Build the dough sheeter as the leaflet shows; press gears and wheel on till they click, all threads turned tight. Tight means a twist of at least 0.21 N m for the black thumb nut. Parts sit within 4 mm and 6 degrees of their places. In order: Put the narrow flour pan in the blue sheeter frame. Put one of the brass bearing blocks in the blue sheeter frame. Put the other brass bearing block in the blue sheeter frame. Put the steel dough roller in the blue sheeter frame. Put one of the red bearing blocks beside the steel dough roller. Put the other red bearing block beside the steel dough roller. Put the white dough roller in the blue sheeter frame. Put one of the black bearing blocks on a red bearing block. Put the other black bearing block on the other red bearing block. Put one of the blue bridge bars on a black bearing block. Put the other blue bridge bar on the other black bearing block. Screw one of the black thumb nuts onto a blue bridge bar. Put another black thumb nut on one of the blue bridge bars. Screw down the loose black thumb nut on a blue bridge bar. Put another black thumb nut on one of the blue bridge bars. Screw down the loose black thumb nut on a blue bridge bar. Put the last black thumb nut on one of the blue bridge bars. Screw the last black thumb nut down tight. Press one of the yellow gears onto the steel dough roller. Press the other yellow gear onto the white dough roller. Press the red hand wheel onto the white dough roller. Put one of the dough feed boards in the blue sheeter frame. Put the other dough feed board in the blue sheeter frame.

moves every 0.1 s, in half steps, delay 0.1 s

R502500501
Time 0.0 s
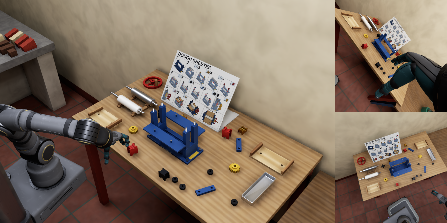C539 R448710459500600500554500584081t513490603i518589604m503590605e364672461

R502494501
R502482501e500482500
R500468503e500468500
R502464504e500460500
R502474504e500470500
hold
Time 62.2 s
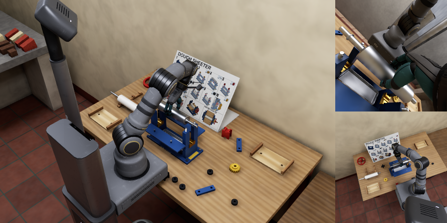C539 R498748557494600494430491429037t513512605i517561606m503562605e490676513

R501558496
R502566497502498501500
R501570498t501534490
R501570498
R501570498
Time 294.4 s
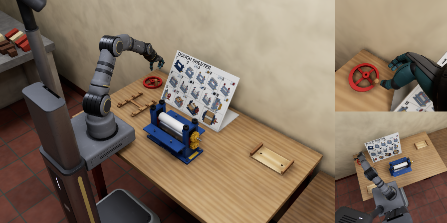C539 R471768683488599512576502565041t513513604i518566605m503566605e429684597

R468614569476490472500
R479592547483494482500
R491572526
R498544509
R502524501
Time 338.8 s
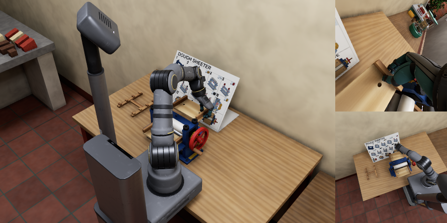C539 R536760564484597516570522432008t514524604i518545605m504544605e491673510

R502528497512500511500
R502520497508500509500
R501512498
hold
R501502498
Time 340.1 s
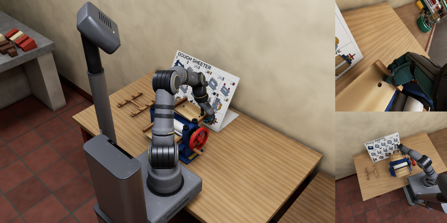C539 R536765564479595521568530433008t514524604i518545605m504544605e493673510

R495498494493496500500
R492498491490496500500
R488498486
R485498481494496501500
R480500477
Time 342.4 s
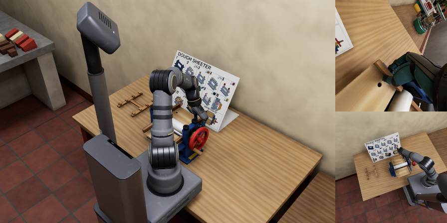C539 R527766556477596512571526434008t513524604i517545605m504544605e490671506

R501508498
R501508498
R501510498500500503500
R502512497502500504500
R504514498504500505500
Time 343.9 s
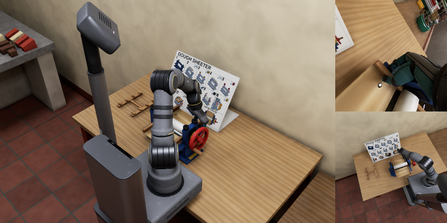C539 R527771556474596515570529434008t513524604i519544605m504544604e491672507

Rt500510498i499496499m500495498
Rt499500500i500499500m500499500
R505484496t500499500i500501500m500501500
R512462494t500499500i500502500m500502500
R515440494498500499500t500502499i500500499m500500499
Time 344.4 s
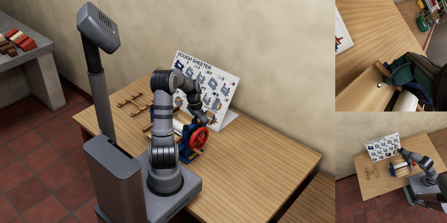C539 R528769555474595515570529434012t513521605i519546606m504545605e491671506

R514426498497500498500t500501500i500500499m500501500
R508408503491500488500t500496499i500508500m500508500
R502382507485498473500t500490500i500516501m500516501
R498362506479498464500t500486500i499521501m500520501
R496354499477500460500t500483500i499521500m499521500
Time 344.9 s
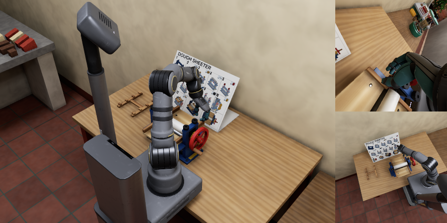C539 R530748556485599508573516433032t513514604i519559606m504558605e490667500

R496370495481500468500t500486500i499517499m499518500
R496396495t500492500
R500430497494500491500t500498500
R501460498t500501500
hold
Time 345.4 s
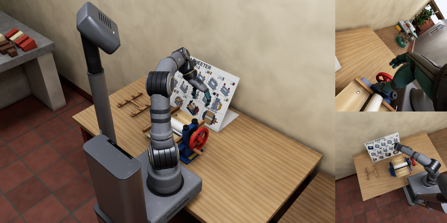C539 R529728555500600500574500433061t513502604i518575605m504576605e488666496

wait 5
R502500497
hold
hold
R503500500
hold
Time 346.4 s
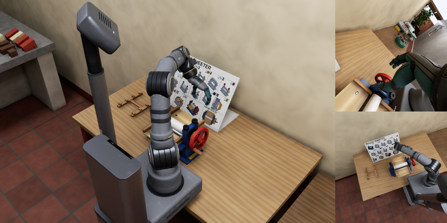C539 R529727554500600500574500433060t513503604i518576605m503576605e488666496

hold
hold
hold
hold
hold
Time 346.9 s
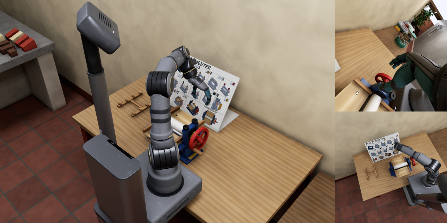C539 R529727554500600500574500433060t513503604i518576605m503576605e488666496

hold
hold
hold
hold
hold
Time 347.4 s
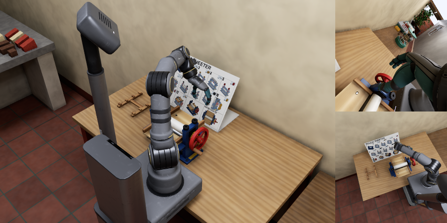C539 R529727554500600500574500433060t513503604i518576605m503576605e488666496

done
